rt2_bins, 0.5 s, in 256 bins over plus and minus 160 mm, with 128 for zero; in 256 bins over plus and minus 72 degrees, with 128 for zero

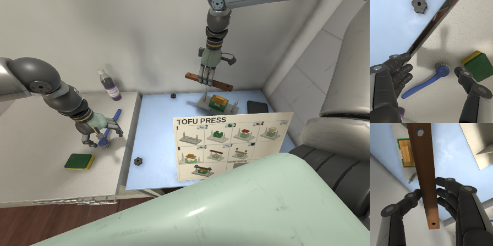R 561 -286 244, -1 0 -100, -67 74 0, 25, tips 0 -26 145, 23 15 146, 0 16 147, -23 17 147. L 469 215 133, 0 0 -100, -38 93 0, 82, tips 0 55 146, 23 -46 147, 0 -45 147, -23 -46 147. Base. Camera 123 -23 609, 54 -18 -82, -32 -95 0

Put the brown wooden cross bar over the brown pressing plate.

0 127 58 78 127 128 124 235 128 128 128 128 128 128 128 128 128 128 128 128 63 77 95 129 128 161 141 128 118 128 128 134 128 128 132 128 128 134 128 128 128 128
